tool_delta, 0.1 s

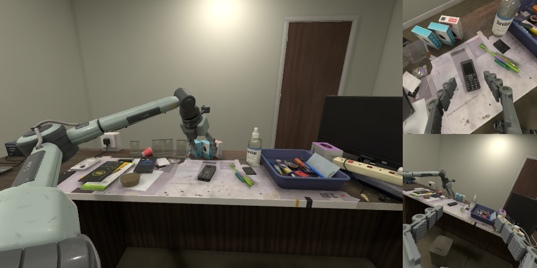R 329 56 69, -24 7 97, 97 -5 24, 116. L 13 219 603, 26 83 49, 91 -4 -40, 68. Camera 1103, 0 25 97, 100 0 0

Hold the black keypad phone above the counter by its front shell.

R500500500500500500500 L495496547507495495500
